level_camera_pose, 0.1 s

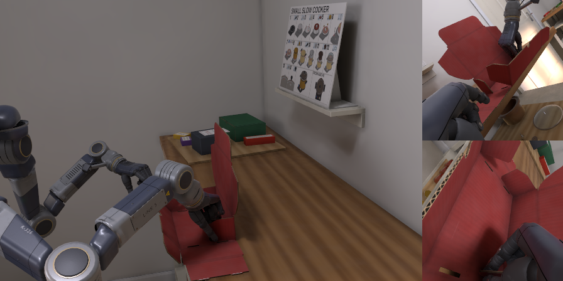R -30 543 1012, 38 92 -8, 8 5 100, 0, tips 11 36 124, 17 47 124, 6 46 60, -10 43 56, -22 42 51. L -251 547 1310, 44 84 -32, -68 55 49, 71, tips 15 12 123, 15 -105 124, 6 -43 75, -10 -40 66, -21 -39 59. Base. Camera 1421, -2 28 96, 100 6 0
R492636503538592492508505600000t500500500i500500500m500500500r500500500l500500500 L437637577544584468432555549071t500500500i500500500m500500500r500500500l500500500 B500500500

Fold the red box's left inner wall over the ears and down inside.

R492640503536593492507506600001t507533485i506472483m500499502l501499501 L440647583555575463438566542071t501501500m500499500l500500501
